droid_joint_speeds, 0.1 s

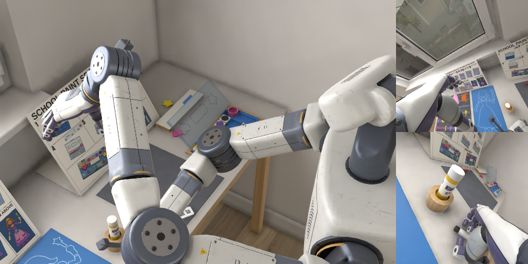R joints 62 6 -94 67 47 -106 149, 538 -70 1, 0 0 -100, 12 -99 0, 14, tips 18 26 106, 17 67 107, 6 44 74, -10 40 66, -22 39 60. L joints 109 9 -73 70 69 -97 57, 625 -10 518, 0 0 -100, -100 0 0, 96, tips 15 12 123, 21 -106 124, 4 -106 125, -13 -107 122, -28 -104 102. Torso joints 660. Base. Camera 204 746 1310, 16 -70 -69, -98 -21 -1

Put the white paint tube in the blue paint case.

[0.00, 0.00, 0.00, 0.00, 0.00, 0.00, 0.00, 0.87, 0.000, 0.025, 0.000, 0.003, -0.017, 0.008, 0.000, 0.000, 0.000, 0.000, 0.000, 0.000, 0.000, 0.000, 0.000, 0.00, 0.00, 0.00, 0.00, 0.00, 0.00, 0.00, 0.00, 0.000, 0.000, 0.000, 0.000, 0.000, 0.000, 0.000, 0.000, 0.000, 0.000, 0.000, 0.000, 0.000, 0.000, 0.000, 0.000, 0.000, 0.000, 0.00]
